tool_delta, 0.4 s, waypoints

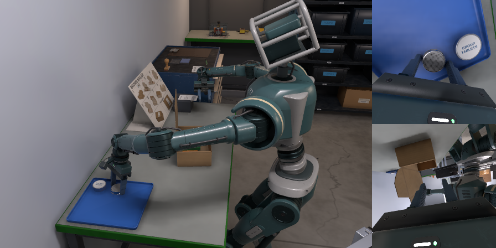R 91 690 1545, 0 37 -93, 100 1 1, 40. L -292 844 1014, -16 98 -13, -65 0 76, 64. Base. Camera 863, -1 48 88, 100 1 0

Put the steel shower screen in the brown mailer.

L500501500500500500494 B500500500
